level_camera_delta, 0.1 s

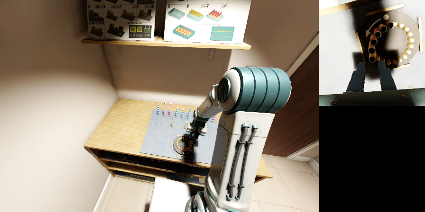R 228 635 397, 0 100 0, -95 0 30, 22. Base. Camera 1550, 0 66 75, 100 0 0

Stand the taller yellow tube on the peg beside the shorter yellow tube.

R522488532500493500506 B500500500
